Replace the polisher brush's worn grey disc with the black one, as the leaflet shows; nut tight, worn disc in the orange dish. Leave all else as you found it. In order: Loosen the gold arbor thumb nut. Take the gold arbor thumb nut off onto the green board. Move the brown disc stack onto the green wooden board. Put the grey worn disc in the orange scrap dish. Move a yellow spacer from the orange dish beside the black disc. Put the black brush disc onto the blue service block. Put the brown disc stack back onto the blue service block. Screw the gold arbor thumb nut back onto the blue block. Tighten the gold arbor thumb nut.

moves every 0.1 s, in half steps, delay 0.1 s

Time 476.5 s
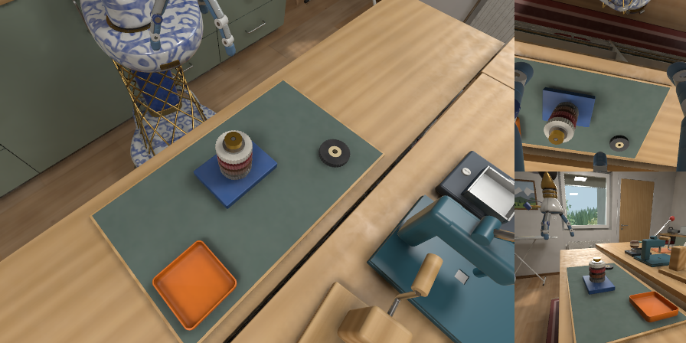C562 R473592375500600501590500543142t500418647i571541647m429541647e424509436

hold
B503497504
B510490514
B520481527
B530474538
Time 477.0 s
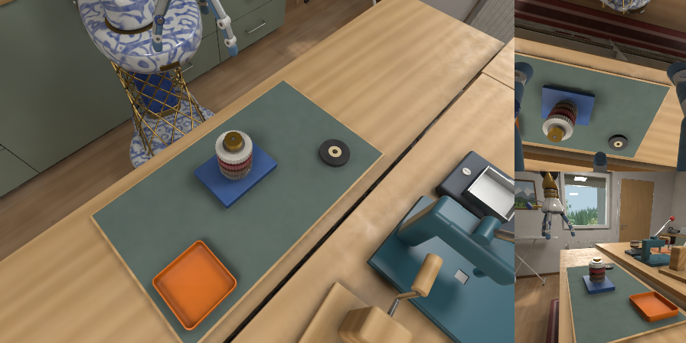C562 R475591373500600500589500546142t500418647i571541647m429541647e424509434

B537468546
B541464552
B541464554
B539467550
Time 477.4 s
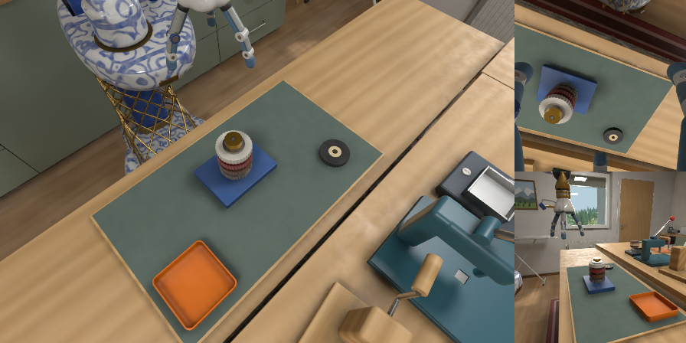C562 R482592362500600501582500558142t500418647i571541647m429541647e424509417

B534470544
B526476533
B516485521
hold
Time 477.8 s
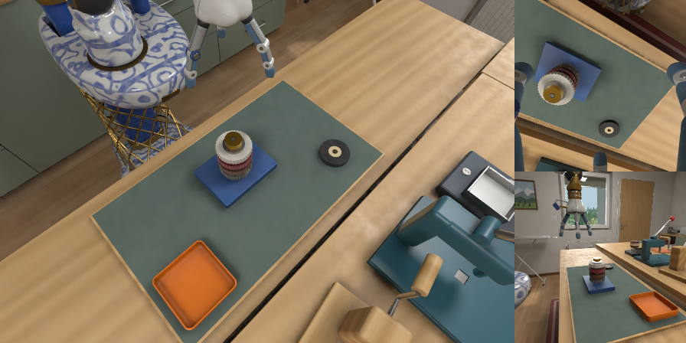C562 R490592355500600501574500567142t500418647i571541647m429541647e425509402

hold
hold
hold
hold
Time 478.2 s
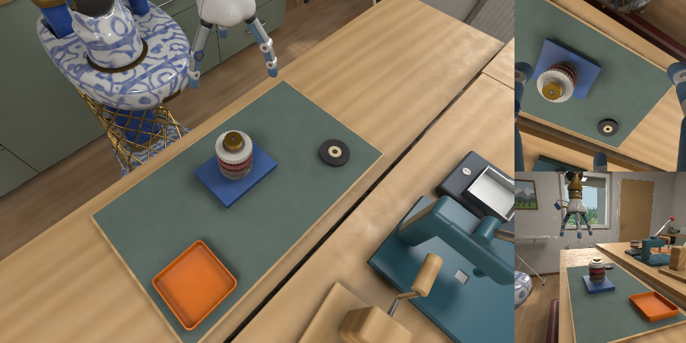C562 R490592355499600501574500568142t500418647i571541647m429541647e426509400

hold
R501502492500546500500t500504500i497498500m503498500
R500506483498592499500t500509500i492495500m508495500
R501506479498612499500t500512500i490494500m510494500
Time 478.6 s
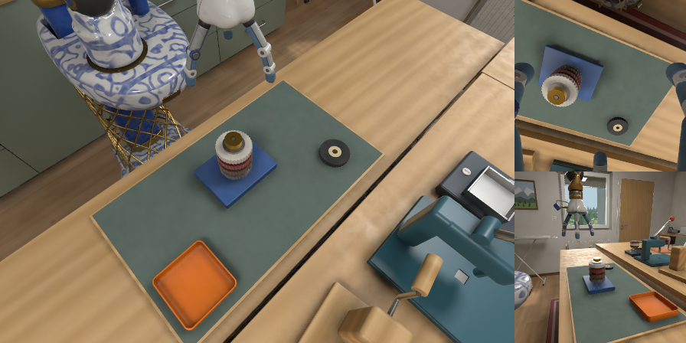C562 R490592354499600500587500549142t500421647i569539647m431539647e426509400

R501506479501612498500t500510500i491495500m509495500
R502506477501612498500t500507500i491495500m509495500
R502506477500612500500t500505500i491495500m509495500
R501506479500612500500t500505500i491495500m509495500
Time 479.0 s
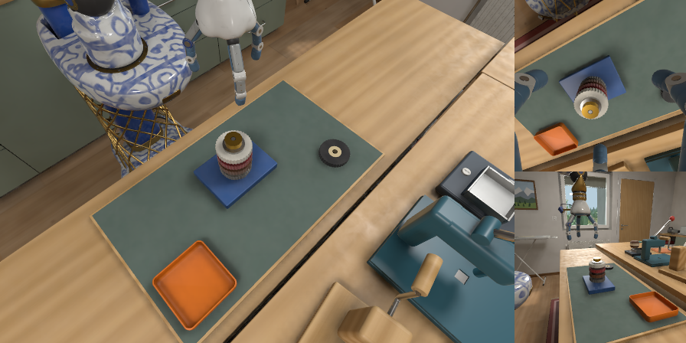C562 R491593349500600500591501458112t500434647i555531647m445532647e429510398

R501506479501612498500t500506500i491495500m509495500
R501506479499612497500t500507500i491495500m509495500
R501508479498610499500t500508500i491495500m509495500
R501508479500612500500t500508500i490494500m510494500
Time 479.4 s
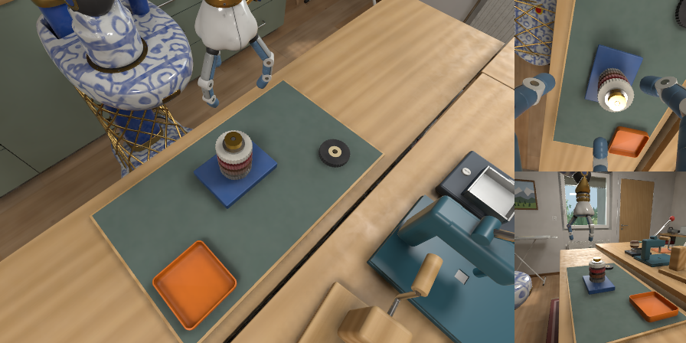C562 R491595345500600500539500408093t500441647i545526647m455526647e431511397

R501506481501612498500t500508500i490494500m510494500
R501506481501612498500t500508500i491495500m509495500
R501508479500612500500t500508500i495497500m505497500
R501508479500612500500t500511500i497498500m503498500
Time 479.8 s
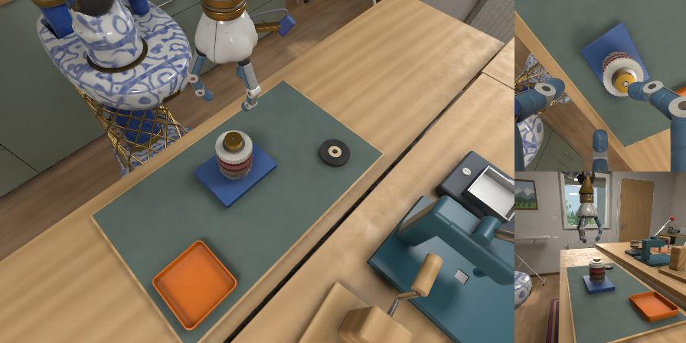C562 R491596341500600501458500409069t500452647i534520647m466520647e435512395

R501508479498612499500t500504499i494496498m506496498
R501508481498610499500t500515497i480488493m520488493
R501508481500612500500t500504500i500501500m500501500
R503508482501612498500i506504502m494504502e526510504
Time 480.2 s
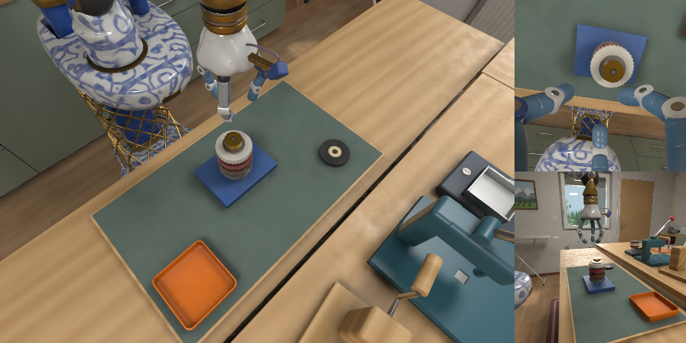C562 R492598336500600500405500470042t500465645i522512644m478513644e439514395

R501510481499612497500
R503512482498610499500
R500512483500608500500
R500510487500588500500
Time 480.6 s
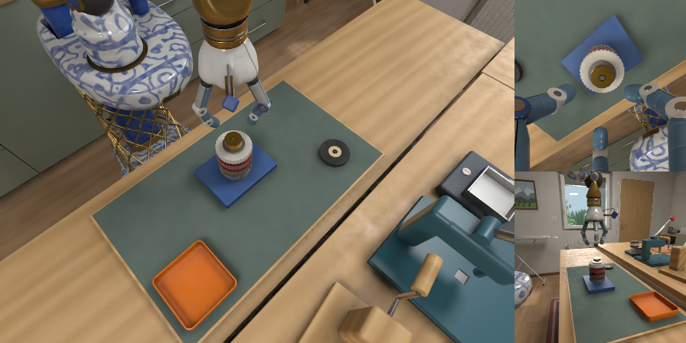C562 R492601332500600500414500550057t500463647i532518647m468518647e444516395

R498512493500566500500e542518520
R498512495502556501500e577538546
R501508496500550500500e598556558
R503502497498532499500e569544543
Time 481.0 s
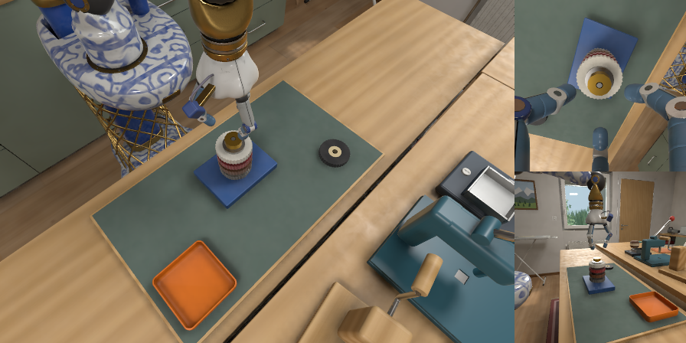C562 R492603331500600501449499586058t500463647i532519647m468519647e454521399

R501498498498512499500
hold
hold
R498510499
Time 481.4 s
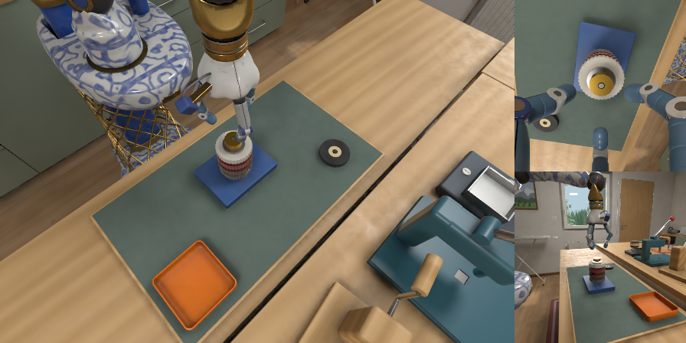C562 R492603330500600500458500591058t500463647i532519647m468519647e463526405

R494522498e516514504
R494534498e528524506
R498542499
R500544500
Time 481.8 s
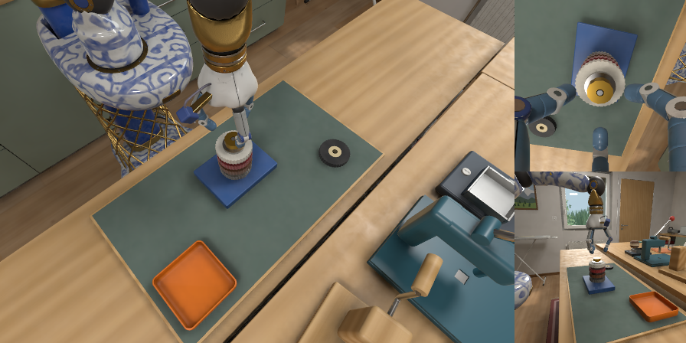C562 R492609330500600500458500591058t500463647i532519647m468519647e466529406

R498540499
R500530500
R500520500
hold
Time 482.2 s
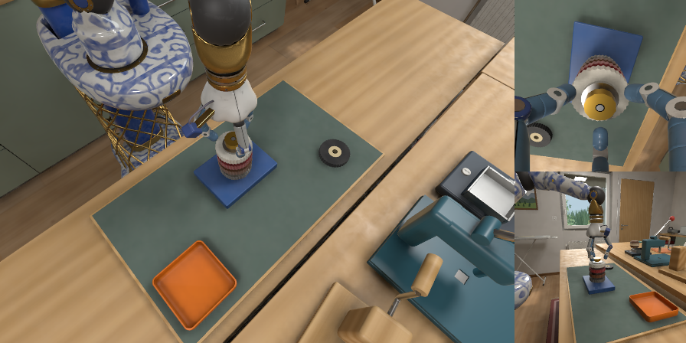C562 R492616330500600500458500591058t500463647i532519647m468519647e469532405

R500502500
hold
hold
R500500500500502500500t500506500i495497500m505497500
R500500500500506500500t500512500i490494500m510494500
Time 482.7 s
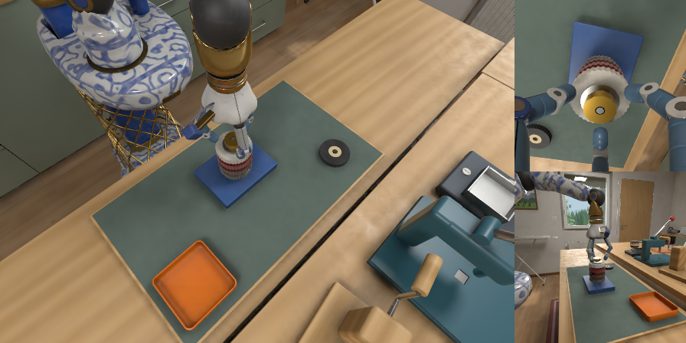C562 R492617330500600500458500591058t500463647i532519647m468519647e469532405

Rt500513500i489494500m511494500
R500498500t500513500i489493500m511493500
Rt500503499i496498499m504498499
Rt500506497i492495496m508495496
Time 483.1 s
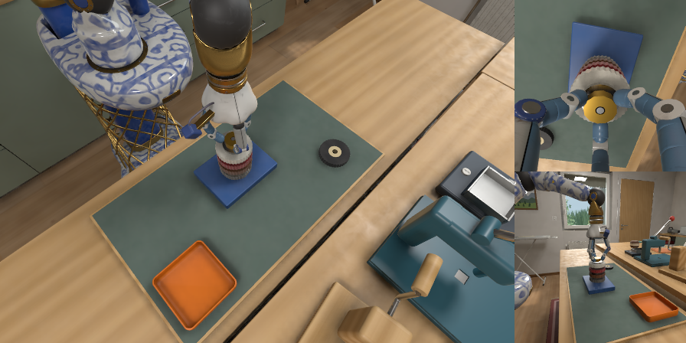C562 R492617330500600500460500592032t500477648i521512647m479513648e469532405

Rt500511494i487492492m514491492
Rt500513494i485491492m516490491
Rt500510496i488494495m513492494
Rm512493494
hold
Rm512492494
hold
R498496499
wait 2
R500496500500456500500t500512495i486492493m515490493
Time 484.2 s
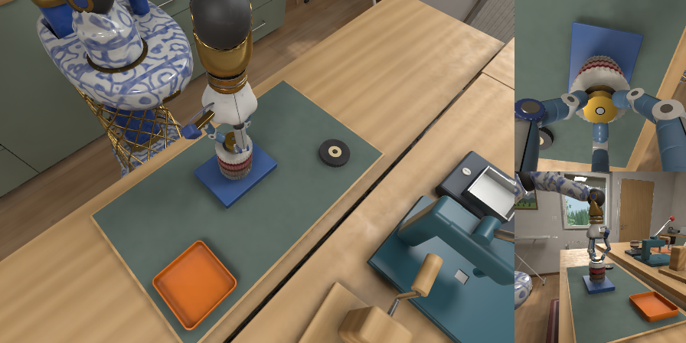C562 R492617330500600500460500592030t500477646i520511646m480512646e469532405

R500496500499412502500t500514494i484491491m517489491
R498496499499392502500i484489491m518490491
R500496500500392500500
R500496500500394500500i485489492
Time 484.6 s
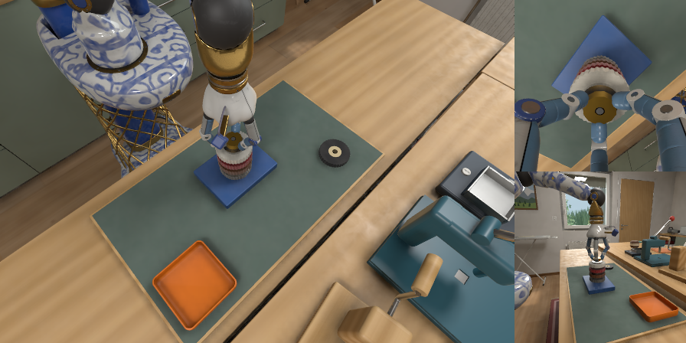C562 R492617330499600500414500551029t500477646i518512646m479511646e465529402

R500496500500392500500
R500496500500392500500
R498496499500392500500
R498496499500392500500e478488485
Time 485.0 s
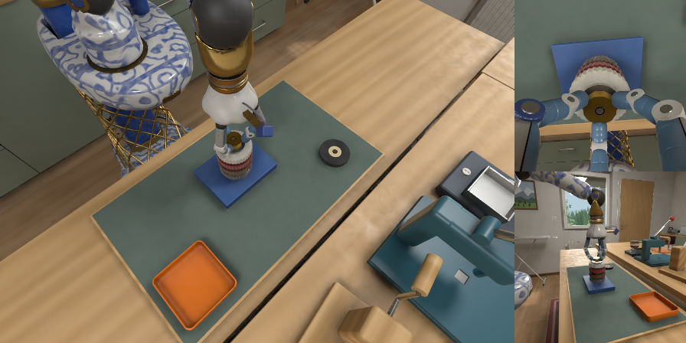C562 R492617330500600500403500474029t500477646i519511646m479511646e459524398

R498496499500392500500i485489492m519491491
R498496499500392500500
R498496499500394500500
R498496499499394502500
